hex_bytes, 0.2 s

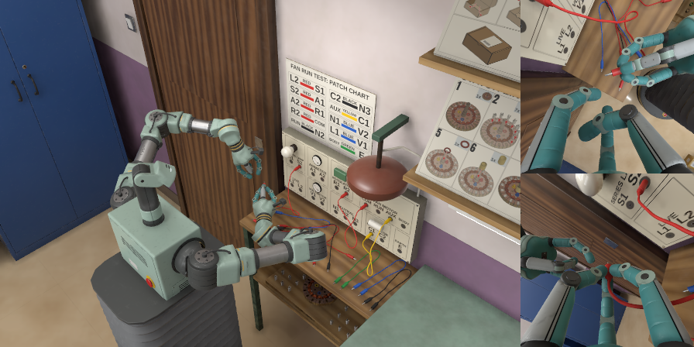R -80 1353 1571, 1 -11 99, 4 99 11, 6, tips 0 -8 146, 10 6 146, -10 6 147. L -118 1319 1618, 35 94 -4, 16 -10 -98, 29, tips 0 -28 102, 17 -9 146, -17 -10 146. Base. Camera 1551, -4 63 78, 100 7 0

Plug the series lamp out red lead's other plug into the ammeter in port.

9C07FC762780AEF7F5F838008008008008008008008008007777DB7D490777F52DCBC800800800800800800800800800800800800
